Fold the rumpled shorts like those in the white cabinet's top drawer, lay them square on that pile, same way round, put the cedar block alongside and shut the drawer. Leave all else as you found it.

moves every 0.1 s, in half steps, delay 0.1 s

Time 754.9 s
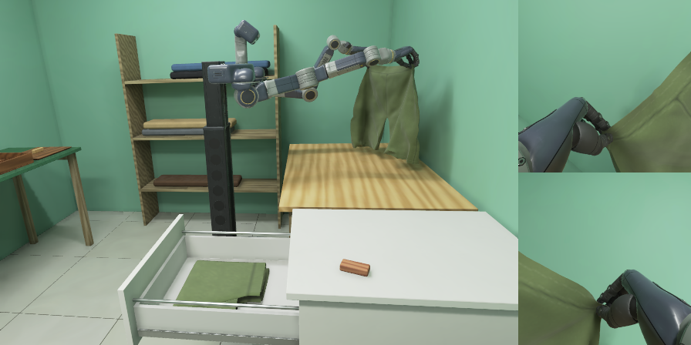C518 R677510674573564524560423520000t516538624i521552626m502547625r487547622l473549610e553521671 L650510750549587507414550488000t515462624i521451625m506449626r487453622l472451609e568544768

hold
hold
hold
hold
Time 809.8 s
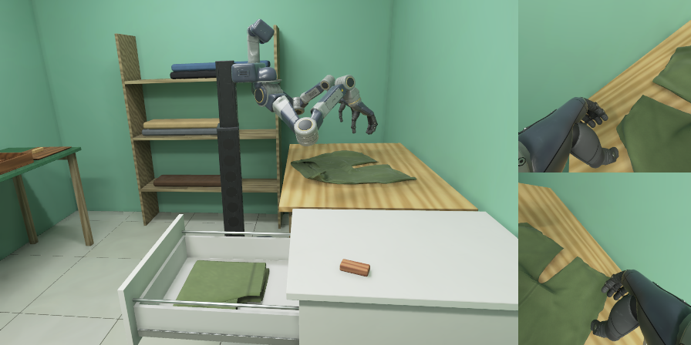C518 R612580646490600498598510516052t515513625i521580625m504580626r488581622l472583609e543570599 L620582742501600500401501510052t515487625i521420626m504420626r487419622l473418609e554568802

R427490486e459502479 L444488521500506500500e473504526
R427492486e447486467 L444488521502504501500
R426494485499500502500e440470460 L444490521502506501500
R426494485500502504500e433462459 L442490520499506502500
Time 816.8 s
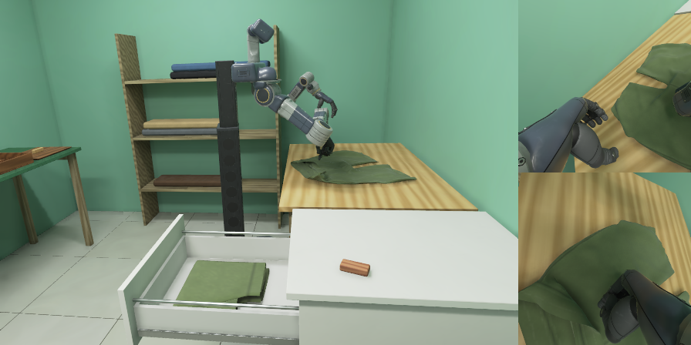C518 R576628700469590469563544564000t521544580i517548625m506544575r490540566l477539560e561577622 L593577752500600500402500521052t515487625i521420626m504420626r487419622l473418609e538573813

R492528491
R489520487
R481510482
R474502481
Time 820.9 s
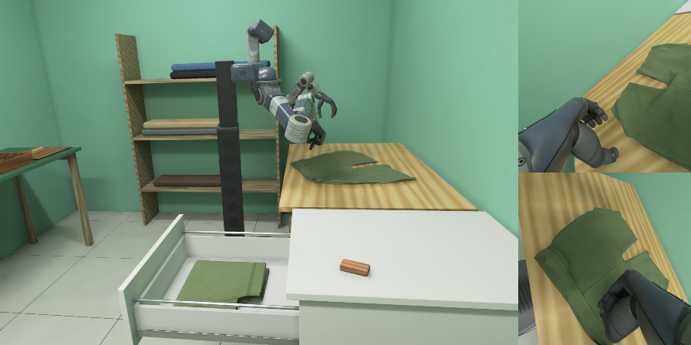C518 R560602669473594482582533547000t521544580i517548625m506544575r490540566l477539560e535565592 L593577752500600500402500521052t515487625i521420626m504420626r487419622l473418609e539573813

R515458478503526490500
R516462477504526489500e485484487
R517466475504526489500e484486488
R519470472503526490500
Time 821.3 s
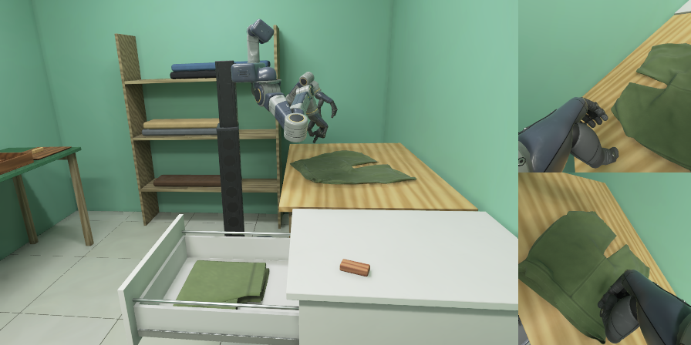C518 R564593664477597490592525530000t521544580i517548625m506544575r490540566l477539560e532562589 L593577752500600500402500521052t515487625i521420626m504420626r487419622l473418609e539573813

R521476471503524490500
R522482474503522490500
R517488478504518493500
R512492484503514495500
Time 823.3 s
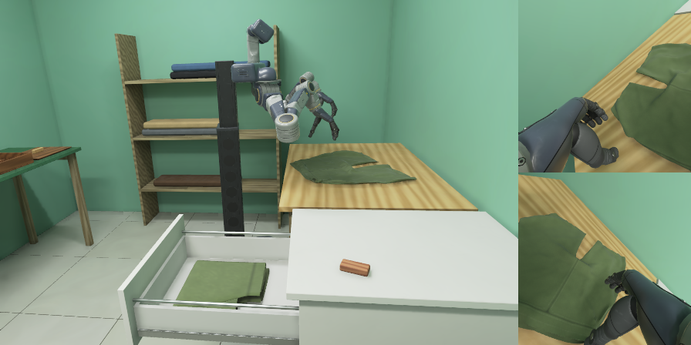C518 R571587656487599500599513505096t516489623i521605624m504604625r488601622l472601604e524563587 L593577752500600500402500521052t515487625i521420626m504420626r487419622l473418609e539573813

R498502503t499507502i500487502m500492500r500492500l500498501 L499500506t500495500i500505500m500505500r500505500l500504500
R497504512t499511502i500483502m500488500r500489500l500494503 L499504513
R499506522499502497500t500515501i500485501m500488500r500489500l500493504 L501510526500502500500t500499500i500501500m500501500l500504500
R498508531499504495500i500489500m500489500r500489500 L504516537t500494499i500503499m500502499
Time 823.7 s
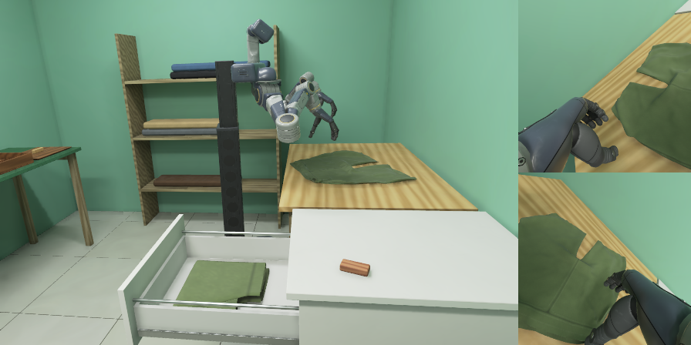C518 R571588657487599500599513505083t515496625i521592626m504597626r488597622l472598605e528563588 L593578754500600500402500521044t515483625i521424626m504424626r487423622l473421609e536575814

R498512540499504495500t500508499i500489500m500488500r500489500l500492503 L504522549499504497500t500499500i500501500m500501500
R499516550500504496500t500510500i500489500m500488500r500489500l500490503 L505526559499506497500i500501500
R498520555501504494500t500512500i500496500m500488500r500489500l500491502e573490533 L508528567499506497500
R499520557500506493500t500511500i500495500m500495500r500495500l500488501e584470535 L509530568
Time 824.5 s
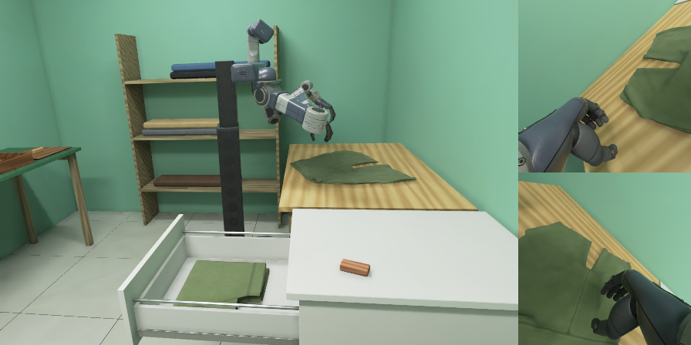C518 R572595679496600499600504497045t515516625i521575626m504576626r488577622l472580609e560556606 L597590780503600499404503528042t515482625i521425626m504425626r487424622l473422609e513585815

R497520556500504493500t500501500i500499500m500499500e573462574 L507530564499506497500
R498518555501506494500t500501500i500501500e563460578 L508528567501504498500
R498518555501506494500e555460585 L508528567501504498500
R498520555500506493500e549460591 L508530567499506497500
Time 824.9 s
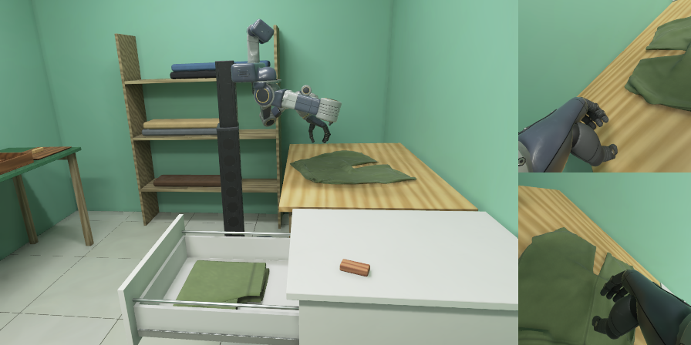C518 R572599690500600499600500494040t515519624i521574625m504575625r488576622l472577610e572550619 L599596793504600498405504532042t515482625i521425626m504425626r487424622l473422609e508587815

R498518552500506493500e538466589 L506528561499506497500
R497514545500504496500e525468577 L505522551
R497512533500502496500e516476556 L504516541501502498500
R499508522500502496500e510486538 L502512529501502498500
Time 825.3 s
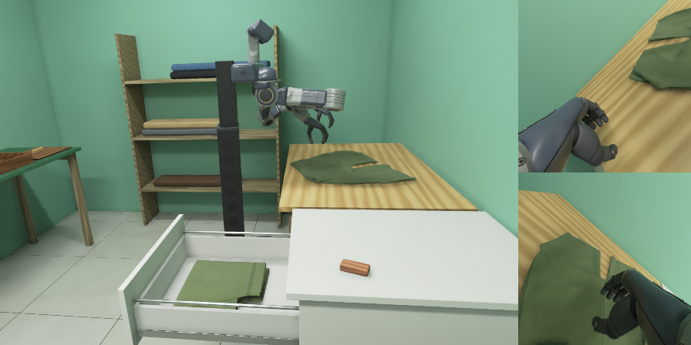C518 R572604703506600499599494490041t515519624i521575625m504575626r488576622l472577610e581541641 L601603808505600497407506535042t515482625i521425626m504425626r487424622l473422609e505586815

R497506512e505492524 L502506517501502498500
R497502505e503492511 L499502506
hold
hold
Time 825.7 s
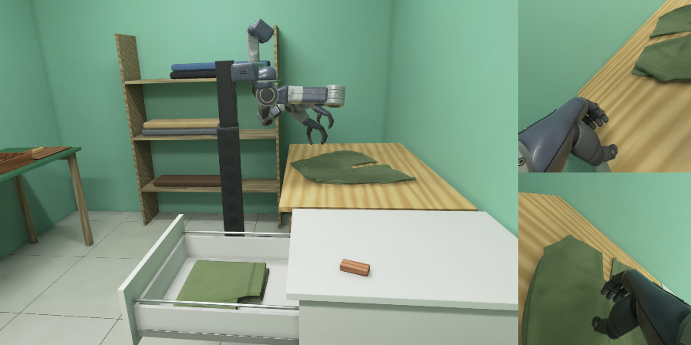C518 R572605705507600498599493489041t515519624i521575625m504575626r488576622l472577610e581540645 L601604811506600497407507537042t515482625i521425626m504425626r487424622l473422609e505586815

L499496497
L499498497
hold
R500500496 L499498495
hold
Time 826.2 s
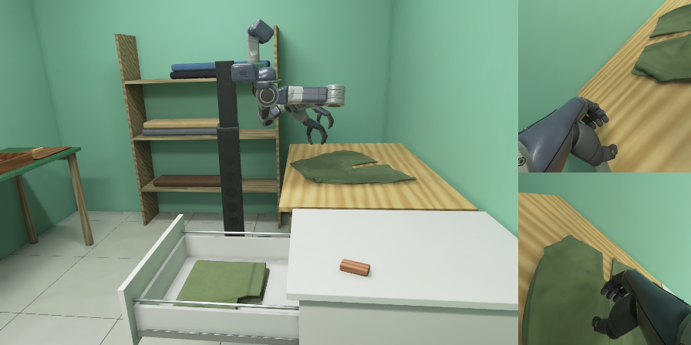C518 R572605705507600499599493489041t515519624i521575625m504575626r488576622l472577610e581540645 L601604811506600498407507536042t515482625i521425626m504425626r487424622l473422609e505586815

hold
L499498497
hold
hold
B499503495
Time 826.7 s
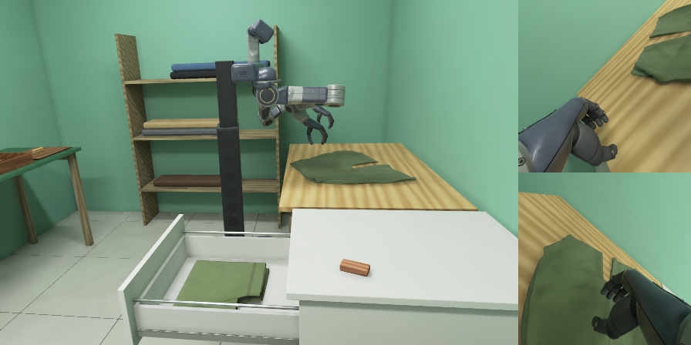C518 R572605705507600499599493489041t515519624i521575625m504575626r488576622l472577610e581540644 L601604811506600498407507537042t515482625i521425626m504425626r487424622l473422609e506586815

B497508486
B495515475
B493521465
R496498502 B491527456
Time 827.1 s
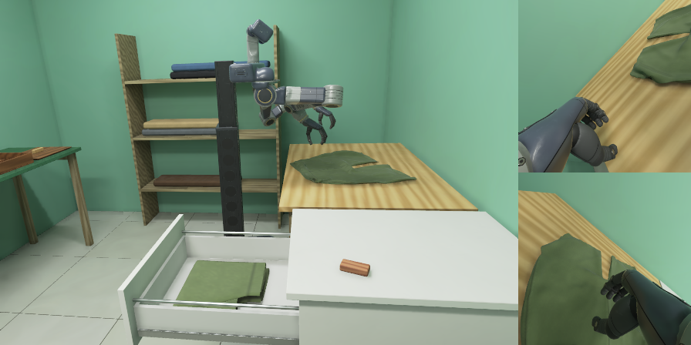C518 R570605704507600498598493484041t515519624i521575625m504575626r488576622l472577610e575540644 L605604808506600497409506542042t515482625i521425626m504425626r487424622l473422609e511586819

B489532447
B488536440
B488540433
B487543428
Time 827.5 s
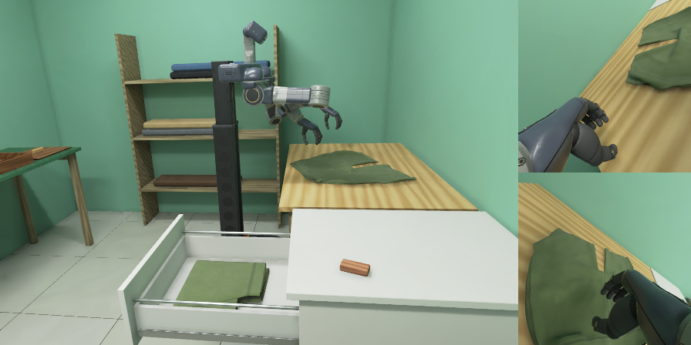C518 R564605705506600497595493470041t515519624i521575625m504575626r488576622l472577610e562540643 L614604802505600496416507554042t515482625i521425626m504425626r487424622l473422609e521586826

B486545424
B486547422
B486547421
B486547422
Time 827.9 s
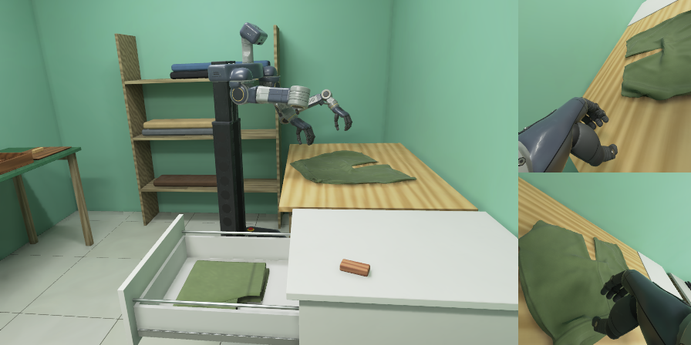C518 R555605706506600496584493447041t515519624i521575625m504575626r488576622l472577610e533539649 L628604788504600495433507574042t515482625i521425626m504425626r487424622l473422609e547586835

B487545424
B487543428
B488540433
B489536439
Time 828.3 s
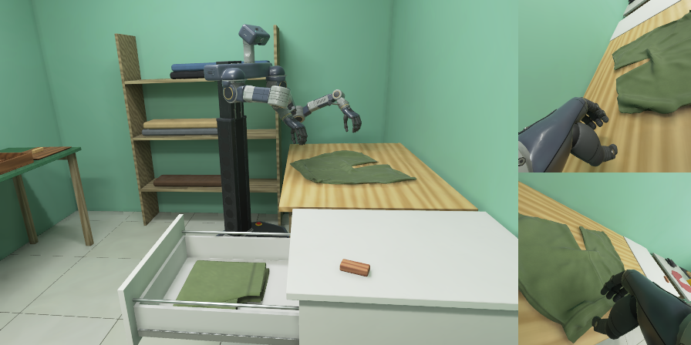C518 R547605710504600495570493429041t515519624i521575625m504575626r488576622l472577610e513539658 L636605773503600494451506587042t515482625i521425626m504425626r487424622l473422609e568586837

B490532447
B491526456
B493520465
B495514475
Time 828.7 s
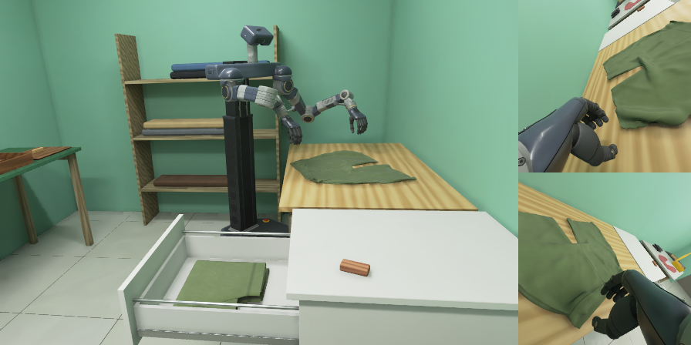C518 R542605713503600494558493419041t515519624i521575625m504575626r488576622l472577610e502539666 L640604762502600494465507594042t515482625i521425626m504425626r487424622l473422609e581586836

B497509486
hold
hold
hold
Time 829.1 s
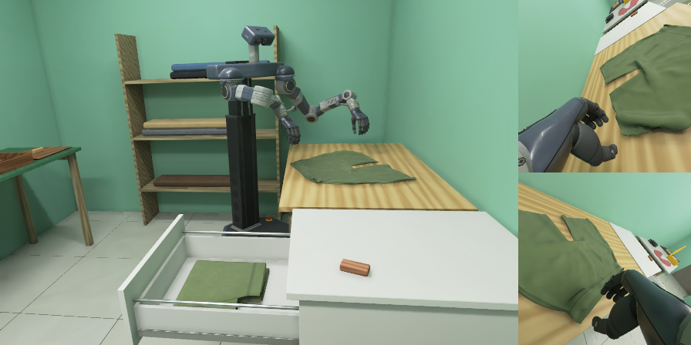C518 R541605714503600494555493417041t515519624i521575625m504575626r488576622l472577610e500539668 L641604759502600494469506595042t515482625i521425626m504425626r487424622l473422609e583586836

hold
hold
R499504502 L499502497
R500510500 L498508492
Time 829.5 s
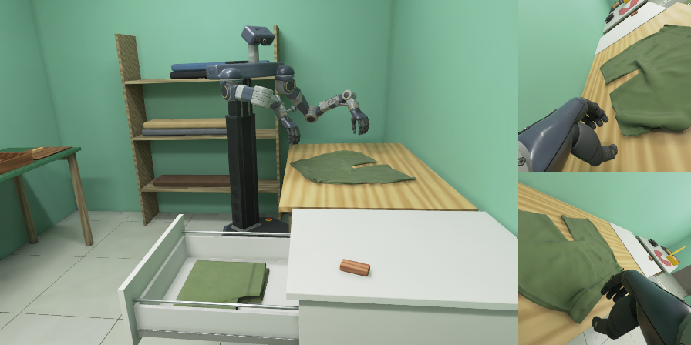C518 R541605714503600494555493417041t515519624i521575625m504575626r488576622l472577610e500540668 L641604759502600494468507595042t515482625i521425626m504425626r487424622l473422609e583586835

R501516498500502500500 L496514486500502500500
R504522498500504500500 L497518485
R505528499 L499524481500502500500
R505532499501504498500 L500530479
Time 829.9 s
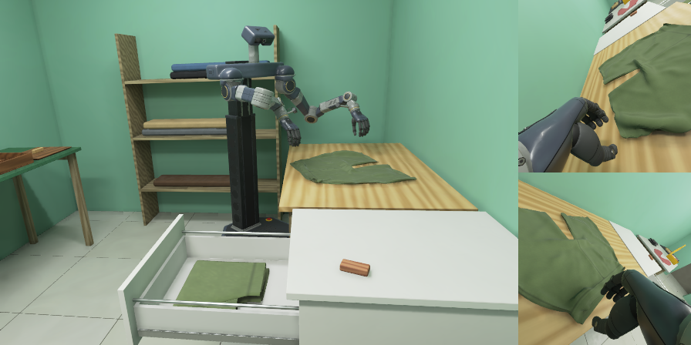C518 R542608713503600494554493416041t515519624i521575625m504575626r488576622l472577610e501542668 L641607757502600494469506595042t515482625i521425626m504425626r487424622l473422609e583587834

R505534499501504498500e504516505 L500532479501502498500
R504536498500504500500e508512507 L498532480499504497500
R504534498498504499500 L497536485498504499500
R502534501501504498500 L498536487
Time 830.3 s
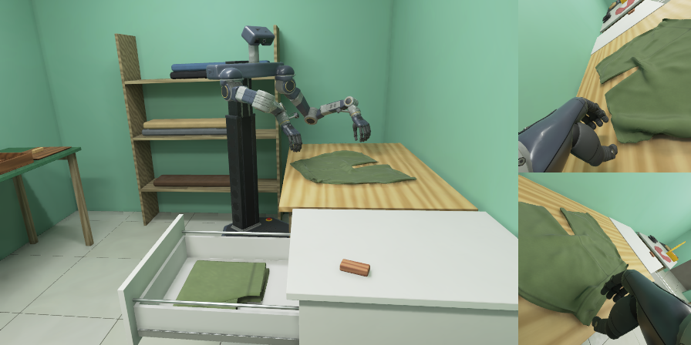C518 R544617713503600494551493414041t515519624i521575625m504575626r488576622l472577610e503547670 L641616751502600493472507596042t515482625i521425626m504425626r487424622l473422609e582590831

R500536500501504498500 L499536490500502500500
R498536499500504500500 L498536492500504500500
R497534501 L498538496
R497534501e505514507 L498538499
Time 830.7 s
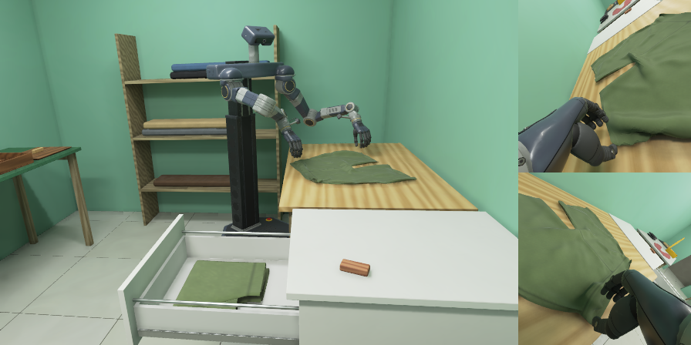C518 R544625713503600494549493413041t515519624i521575625m504575626r488576622l472577610e503552672 L642624749501600493474507596042t515482625i521425626m504425626r487424622l473422609e580592828

R497530501 L497532501
R498524499 L497526501e495504501
R497518501 L497520501
R497512501 L497512501
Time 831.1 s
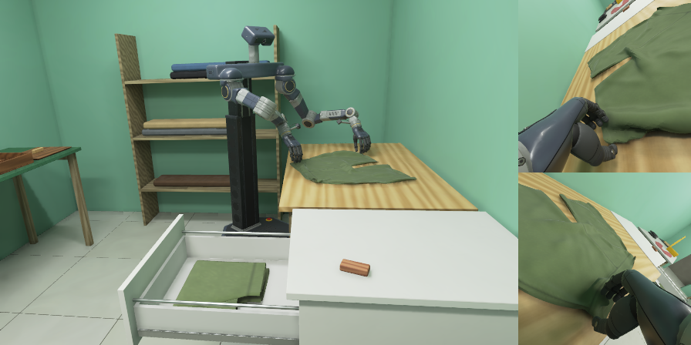C518 R544632713503600494549493413041t515519624i521575625m504575626r488576622l472577610e504554673 L642632749501600493474507596042t515482625i521425626m504425626r487424622l473422609e579594828

R497506501 L497506501
hold
hold
hold
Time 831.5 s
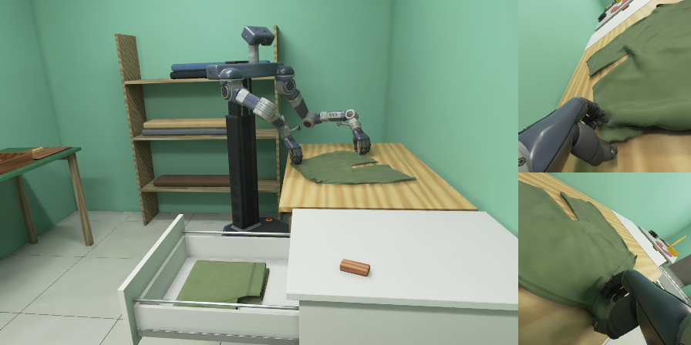C518 R544633713503600494549493413041t515519624i521575625m504575626r488576622l472577610e504555673 L642633750502600493474507596042t515482625i521425626m504425626r487424622l473422609e578594828

R498500499t500505500i500495500m500495500r500494500l500497500 Lt500494500i500506500m500506500r500505500l500504500
R498502499
Rt500505500i500495500m500494500r500494500l500496500 Lt500494500i500506500m500506500r500505500l500504500
R497504501t500505500i500494500m500494500r500494500l500496500 Lt500494500i500506500m500506500r500505500l500504500
R497504501i500494500m500494500r500494500l500496500 Lt500494500i500506500m500506500r500505500l500504500
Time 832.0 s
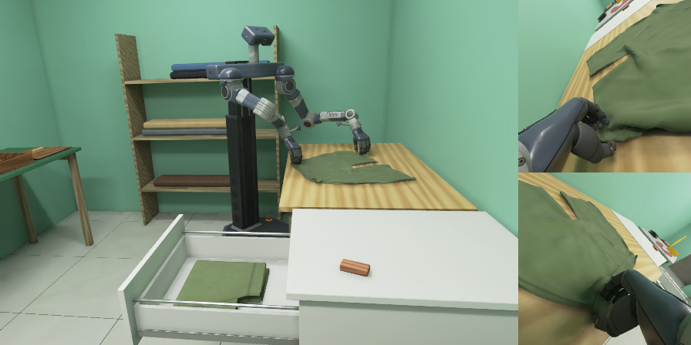C518 R545633713503600494549493413031t515523625i521570626m504569626r488569622l472574610e503555673 L642633750502600493474507596030t515476625i521431626m504431626r487429622l472427609e578594828

R497504501t500505500i500494500m500494500r500494500l500495500 L497500501t500494500i500507500m500506500r500505500l500504500
R498504499t500505500i500494500m500494500r500494500l500495500 Lt500494499i500507499m500506499r500505500l500505500
Rt500506500i500494500m500494500r500494500l501494500 L498502499t500494499i500507499m500506499r500505500l500505500
Rt500506500i500494500m500494500r500494500l501494500 Lt499495500i500507500m500506500r500505500l500506500
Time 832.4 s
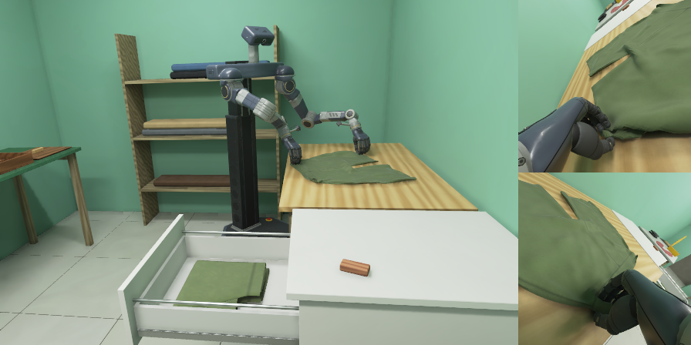C518 R544634713503600494549493413019t515527625i521562626m504561626r488560622l472567610e503555673 L642633750502600493474507596014t516468624i521439626m504440625r487437622l472433610e578594828

Rt500507499i500493499m500494499r500494499l500494500 Lr500505500l500506500
Rt500507499i500493499m500494499r500494499l500494500 L497500501t500496500i500507499m500505500r500505500l500506500
Rt500507499i500493499m500494499r500494500l500494500 L497502501t500493500i500509499m500506500r500505500l500506500
Ri500494500m500495500l500494500 Lt500493499i500509499m500506500r500505500l500506500
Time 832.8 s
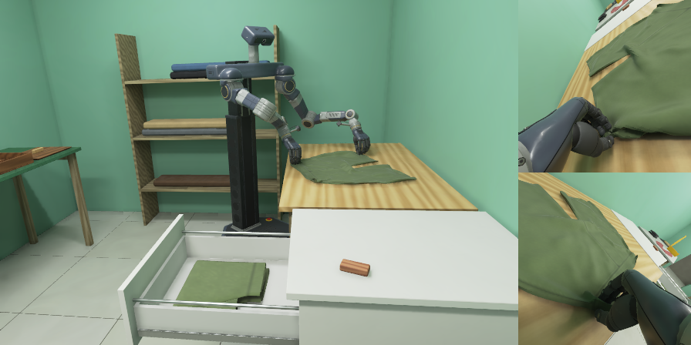C518 R545634713503600494549493413007t515534624i521556626m504555625r488553621l472559610e503555673 L642633749502600493474507596006t515466625i521443627m504446626r487443622l472441610e578594828

R496504502t500505500i500494500m500495500r500495500l500494499 Lt500492499i500503499m500506500r500505500l500506500
Rt499505500i500493499m500495500r500495500l500494499 Lt500491499i500502498m500506499r500505500l500506500
R496506502t499506500i500493498m500496500l500494500 L497504501t500494499i500505498m500502499r500507500l501507500
R496506502t500505499i500496499m500498499 Lt501484494i499513495m501505497
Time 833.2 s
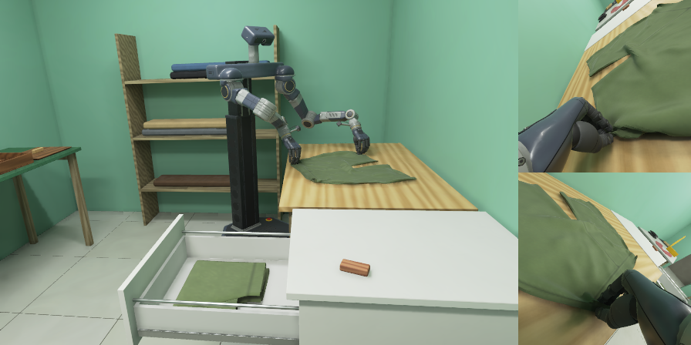C518 R545633713504600493549493413002t515535626i521552626m504553626r487547622l472552609e503555673 L642633750502600493474507596000t515461626i521445626m504452626r487449622l472448610e578594828

Rt501516495i499490497m501494498 Lt503474488i498519493m501506496
R496504502t502527489i498484494m501491496 Lt504467483i497523490m501508495
Rt504535483i497479490m501488494
Ri497480491 Lt505469484m501507496
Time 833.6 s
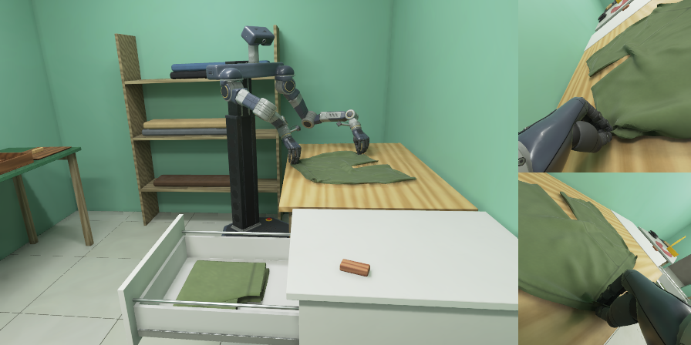C518 R545633713503600494549493413000t516537625i522551626m504552626r488547622l472549610e503555673 L642633749502600493474507596000t514458624i522447626m504453624r487453622l473451610e578594828

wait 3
L496504500
hold
L497502501
hold
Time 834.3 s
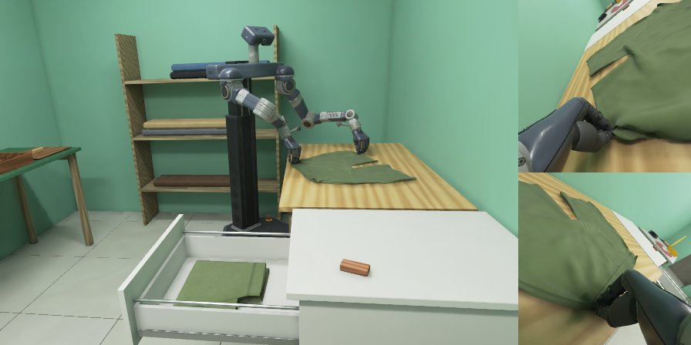C518 R545633713503600494549493413000t516537625i522550626m504552626r488547622l472549610e503555673 L642633750502600493474507596000t515458624i523447626m505453624r487453622l473451610e578594828

hold
hold
R497506501 L497504501
hold
R496504502
Li496522490
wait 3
L498502499
hold
hold
R497502501500500500500 L497496501
R496498500 L496490502498500499500
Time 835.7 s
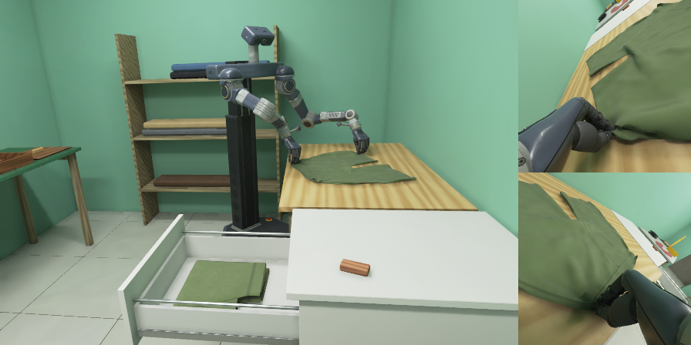C518 R545633713503600494549493413000t516537625i522550626m504552626r488547622l472549610e503556673 L642633749502600493474507596000t515458624i522447626m505453624r487453622l473451610e579594828

R495492501498502499500 L498480503
R495486501497502498500 L499472502497500498500
R496482500497502498500 L501464503495500497500t504472485
R497478498496502495500 L499458502495500497500
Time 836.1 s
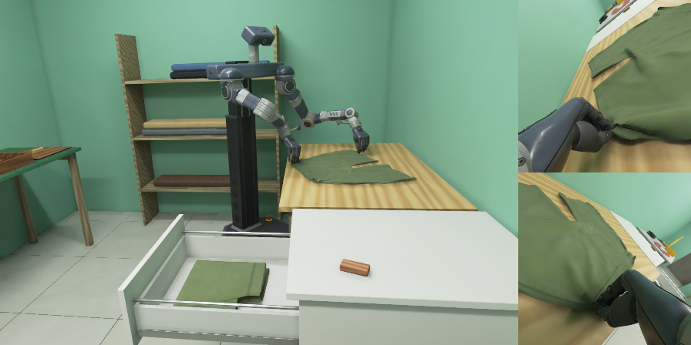C518 R544631713504600492548491413000t516537625i522550626m504552626r488547622l472549610e504555673 L642629750503600491474509596000t515457624i523447627m505456622r487453622l473451610e578594829

R497476498496502495500 L499456502496500500500
R498476496497502498500 L502456501496500500500
R496476495498504499500e503486499 L503456499
R496478495 L502458497500496500500
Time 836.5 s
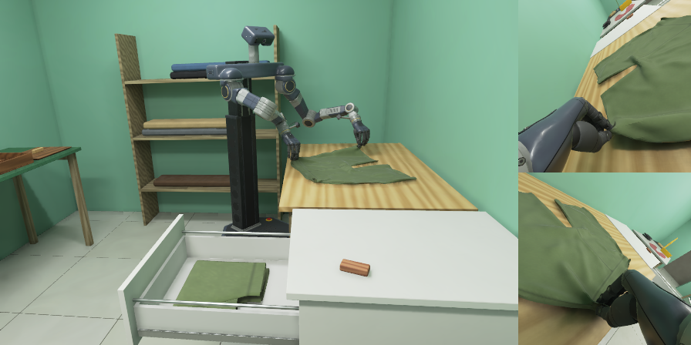C518 R544627712506599490547488412000t516537625i522550626m504552626r488547622l472549610e504554673 L643621750503599488474513596000t515457624i523447627m505456622r487453622l473451610e580593830

R499478495 L502458492502494501500
R498478492502500501500 L502458489504494500500e528474500
R497478489503502502500 L500458484504496500500e532472497
R499478490503502502500 L502460480503496502500
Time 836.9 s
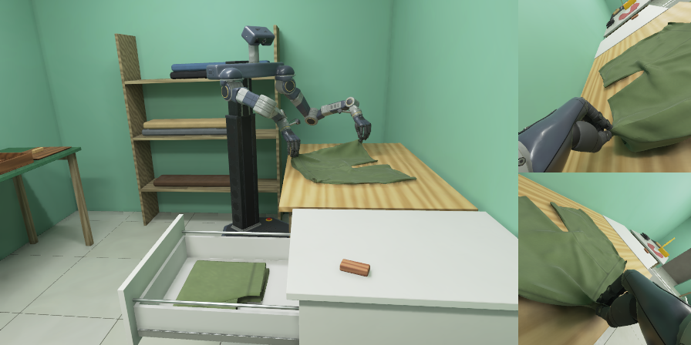C518 R544621710506599490545489412000t516537625i522550626m504552626r488547622l472549610e502550671 L644611748504599490470511595000t515456623i523447627m505456622r487453622l473451610e586587830

R499478490503500502500 L502462476503494502500
R500478488503500502500 L502466476504494500500
R499480486503502502500 L502466473504496500500
R499480486503502502500 L503466471502496501500
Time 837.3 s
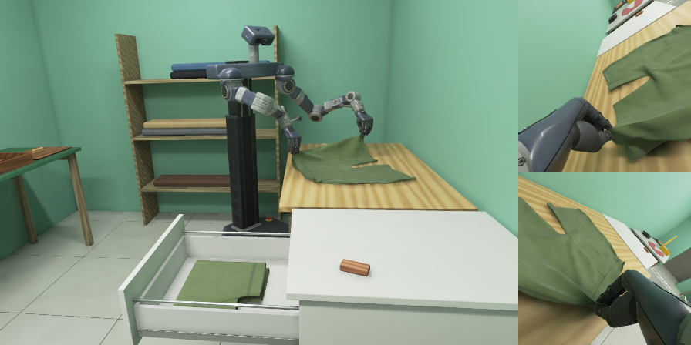C518 R544617708504600492545491411000t516537625i522550626m504552626r488547622l472549610e500548669 L645604744503600493467508594000t515456623i523447627m505456622r487453622l473451610e590583827

R499480486503500502500 L502468469502494501500
R499482486504500500500e484480491 L502472469503494502500
R500482484 L502472469504496500500
R501482482503502502500 L503472467503496499500
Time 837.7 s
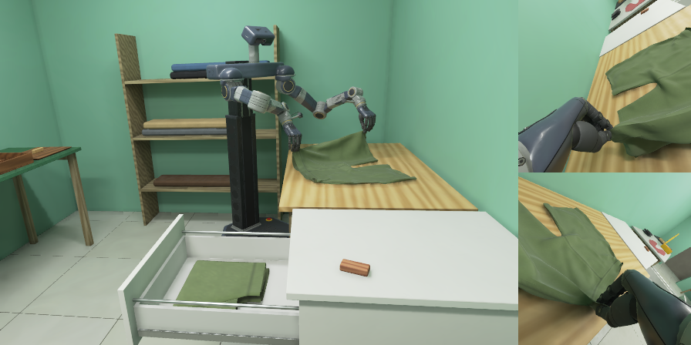C518 R545614705503600495544495410000t516537625i522550626m504552626r488547622l472549610e496544666 L646598737501600495463505593000t515456623i523447627m505456622r487453622l473451610e597578823

R500484484 L502474464503496499500
R500484484503500499500 L500476463502496501500
R501484482504500500500 L500476463502496501500
R501484482503502502500 L501478466503496499500e521470471
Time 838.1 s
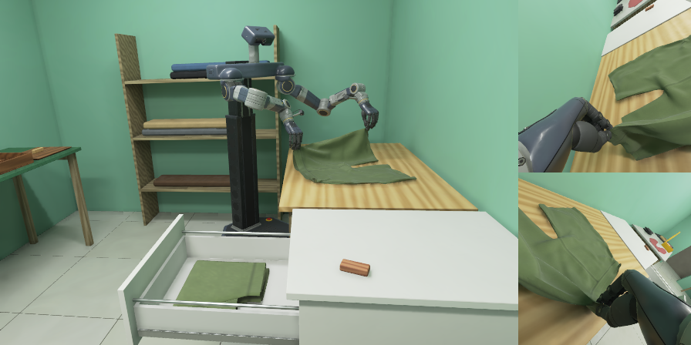C518 R546610701502600498544497410000t516537625i522550626m504552626r488547622l472549610e491541663 L647592729501600498460502592000t515456623i523447627m505456622r487453622l473451610e603572815

R500486484 L502482469503496499500
R500490488502500501500 L501486475
R499492490 L499488481500498500500
R498494492 L499492486500498500500
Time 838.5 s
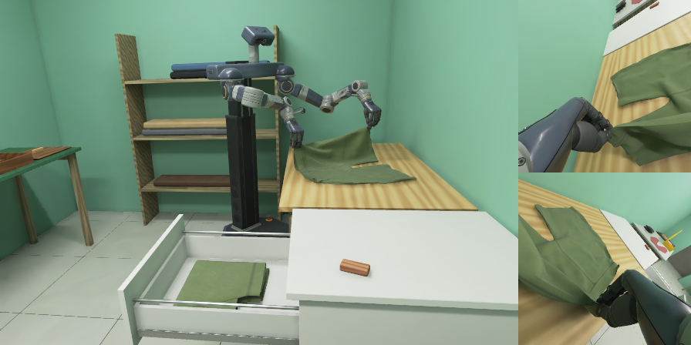C518 R546607698500600500543499410000t516537625i522550626m504552626r488547622l472549610e489539662 L648589723501600500458501591000t515456623i523447627m505456622r487453622l473451610e605568811

hold
L498496499
L497496501500500500500
hold
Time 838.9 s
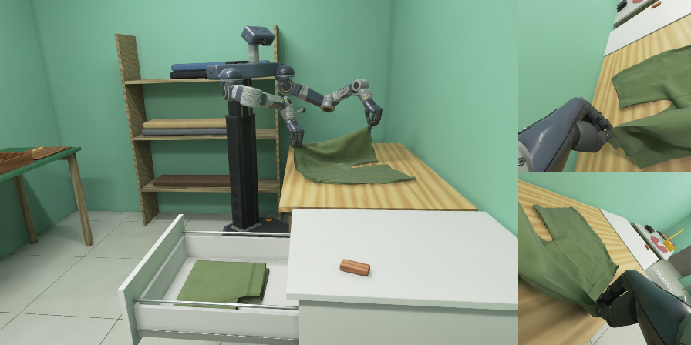C518 R546607697500600500543500410000t516537625i522550626m504552626r488547622l472549610e488539662 L648588721501600500457501590000t515456623i523447627m505456622r487453622l473451610e606567809

hold
hold
hold
hold
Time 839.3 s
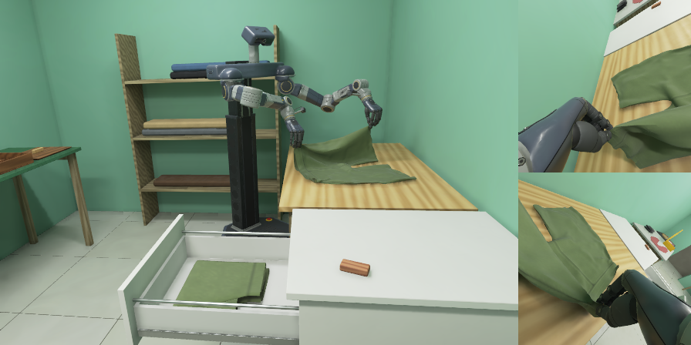C518 R546607697500600500543500410000t516537625i522550626m504552626r488547622l472549610e488539662 L648588721500600500457500590000t515456623i523447627m505456622r487453622l473451610e606567809

hold
hold
hold
hold
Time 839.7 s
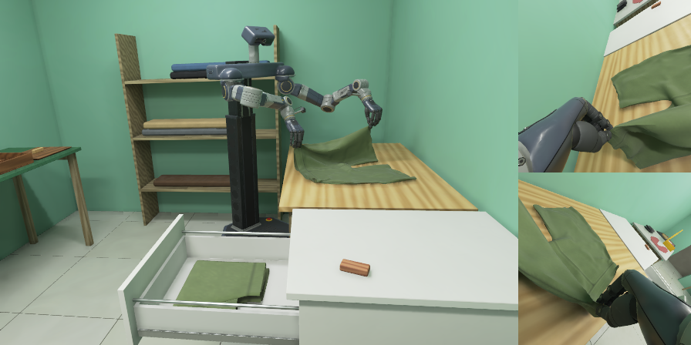C518 R546607697500600500543500410000t516537625i522550626m504552626r488547622l472549610e488539662 L648588721500600500457500590000t515456623i523447627m505456622r487453622l473451610e606567809

hold
hold
hold
hold
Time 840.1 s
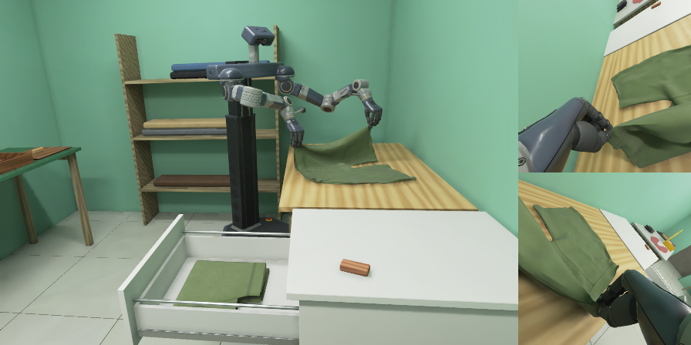C518 R546607697500600500543500410000t516537625i522550626m504552626r488547622l472549610e488539662 L648588721500600500457500590000t515456623i523447627m505456622r487453622l473451610e606567809

hold
hold
hold
hold
hold
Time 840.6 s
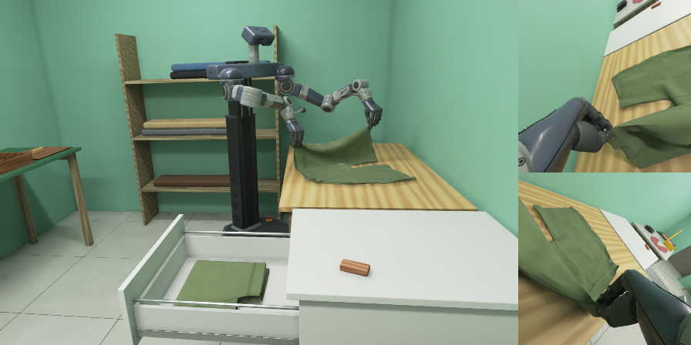C518 R546607697500600500543500410000t516537625i522550626m504552626r488547622l472549610e488539662 L648588721500600500457500590000t515456623i523447627m505456622r487453622l473451610e606567809

hold
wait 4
B501499500
B507496500
L497498501 B517491500
